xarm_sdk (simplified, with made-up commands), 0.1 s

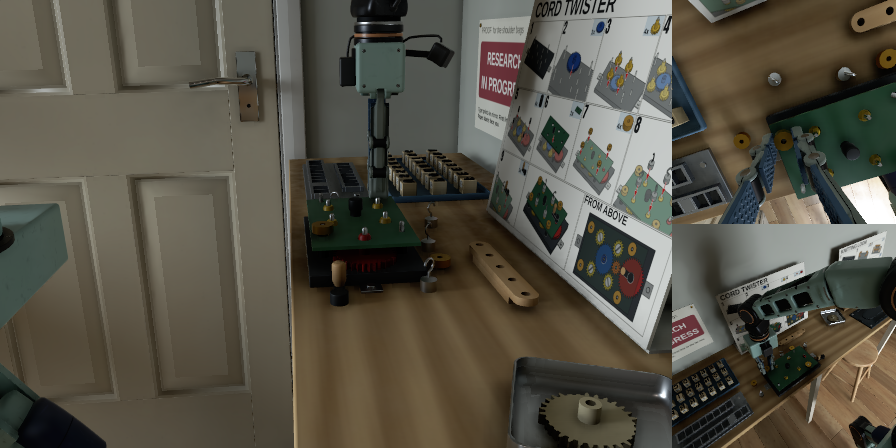R 518 191 68, -1 1 -100, -7 -100 -1, 22. Base. Camera 401 -610 261, 7 95 -30, 100 -8 -2
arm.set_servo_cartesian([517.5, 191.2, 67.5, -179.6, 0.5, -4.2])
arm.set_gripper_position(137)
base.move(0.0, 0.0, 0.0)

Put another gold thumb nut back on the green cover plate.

arm.set_servo_cartesian([519.6, 191.8, 66.5, -180.1, 0.4, -32.8])
arm.set_gripper_position(3)
base.move(0.1, 0.0, 0.0)
